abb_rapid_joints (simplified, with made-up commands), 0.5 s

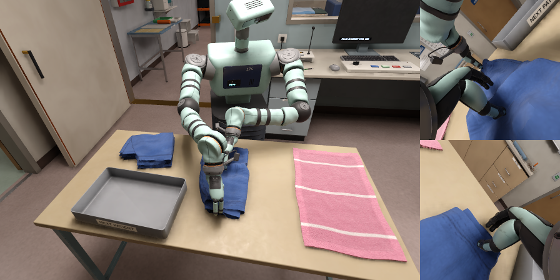R joints 85 24 -34 39 60 -80 49, 762 -161 38, -6 0 -100, 100 -4 -6, 31, tips 13 17 105, 18 61 105, 3 61 105. L joints 78 15 -64 91 42 -92 98, 562 -123 28, 27 -9 -96, -91 29 -28, 51, tips 12 -4 104, 18 -68 105, 3 -68 105. Torso joints 157. Base. Camera 1223 -174 653, -80 0 -60, 3 100 -5
T_ROB_R: MoveAbsJ [84.6,24.5,-34.3,39.4,59.6,-79.5,49.2], v10, fine, tool0;
T_ROB_R: g_MoveTo 31.3;
T_ROB_R: Set_thumb [13.0,17.4,104.6];
T_ROB_R: Set_index [17.5,61.5,105.2];
T_ROB_R: Set_middle [3.3,61.1,104.9];
T_ROB_L: MoveAbsJ [78.4,15.4,-64.3,91.2,41.9,-92.3,97.9], v10, fine, tool0;
T_ROB_L: g_MoveTo 51.5;
T_ROB_L: Set_thumb [12.2,-3.7,104.1];
T_ROB_L: Set_index [17.6,-67.5,105.2];
T_ROB_L: Set_middle [3.4,-68.1,105.1];
Set_torso [157.2];
Set_base [0.0,0.0,0.0];

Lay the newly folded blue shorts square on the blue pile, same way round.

T_ROB_R: MoveAbsJ [82.2,30.2,-31.4,54.1,62.7,-90.4,56.6], v150, fine, tool0;
T_ROB_R: Set_thumb [12.9,17.5,104.6];
T_ROB_R: Set_index [17.5,61.3,105.2];
T_ROB_R: Set_middle [3.3,61.0,104.9];
T_ROB_L: MoveAbsJ [83.2,17.9,-58.7,92.3,55.7,-98.0,93.9], v150, fine, tool0;
T_ROB_L: g_MoveTo 44.7;
T_ROB_L: Set_thumb [12.9,-10.1,104.8];
T_ROB_L: Set_index [17.7,-68.3,105.4];
T_ROB_L: Set_middle [3.6,-68.5,104.8];
Set_base [0.0,-0.1,0.0];
